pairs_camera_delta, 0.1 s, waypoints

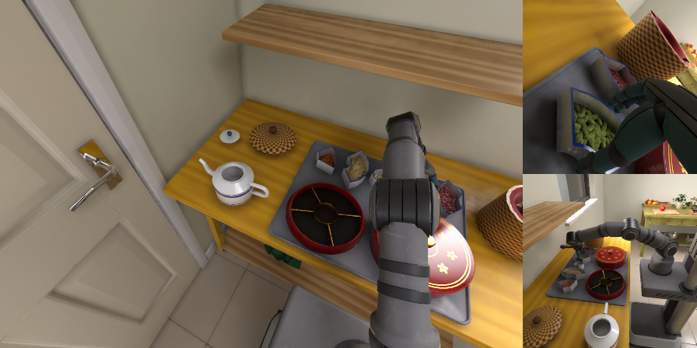R 459 26 716, 0 62 78, 89 35 -28, 73, tips 13 -3 104, 18 82 105, 3 82 105. Base. Camera 1439, 0 -62 -78

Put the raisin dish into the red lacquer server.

position x=-1 y=+0 z=+1 grip=+1 thumb thumb_x=+0 thumb_y=+0 thumb_z=+0 index index_x=+0 index_y=+0 index_z=+0 middle middle_x=+0 middle_y=-1 middle_z=+0 | base forward=+0 left=+0 turn_left=+0.0
